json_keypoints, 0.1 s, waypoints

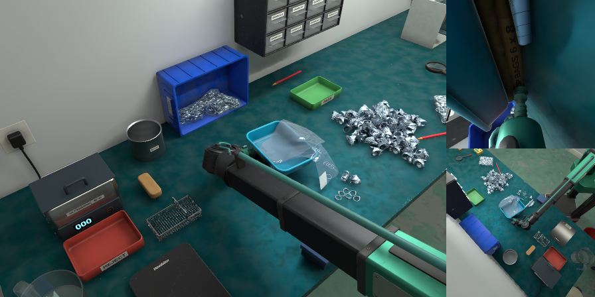R 769 464 14, 71 -52 -47, -39 26 -88, 40. Camera -62 425 798, 73 12 -68, 13 -99 -4
{"arm": {"points": [683.8, 526.2, 70.2, 781.1, 456.2, 40.1, 757.7, 472.0, -12.8]}}

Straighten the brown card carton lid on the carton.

{"arm": {"points": [690.5, 521.2, 70.2, 788.4, 451.8, 40.3, 764.8, 467.2, -12.7]}}
